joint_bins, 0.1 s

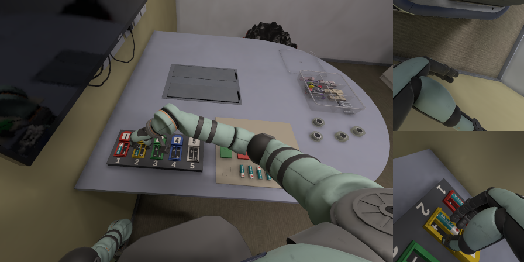R joints 53 22 -49 93 -146 69 153, 479 64 806, 4 10 -99, 34 93 11, 21, tips 13 23 104, 18 57 107, 3 56 106. L joints 24 1 -1 11 11 -89 1, 110 305 468, -80 60 -5, 9 19 98, 81, tips 13 10 103, 18 -89 104, 3 -90 105. Torso joints 214. Base. Head -17 46. Camera 153 -23 1326, 54 -21 -82, -29 -96 5

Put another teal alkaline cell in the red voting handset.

121 138 130 142 128 130 128 62 128 128 128 128 128 128 128 128 127 128 128 128 128 128 128 128 255 128 128 128 128 128 128 128 128 128 128 128 128 128 128 128
